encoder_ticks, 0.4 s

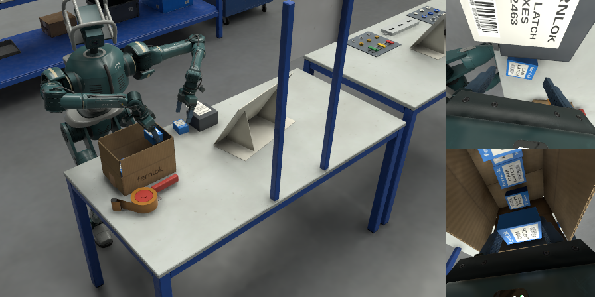R joints 112 19 -107 91 119 -64 -24, 461 22 173, 0 32 -95, -100 2 0, 72. L joints 102 89 -107 132 101 -76 -57, 297 287 81, -4 -30 -95, 99 -14 0, 100. Torso joints 308. Base. Camera 2083 -846 1468, -63 49 -60, 61 79 -1
3325,2265,834,3087,3398,1321,1778,72,3211,3066,825,3553,3202,1181,1395,100,308,0,0,2048

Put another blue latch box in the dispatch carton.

3244,2253,784,3100,3317,1410,1794,60,3135,3025,777,3550,3117,1286,1419,100,308,0,0,2048
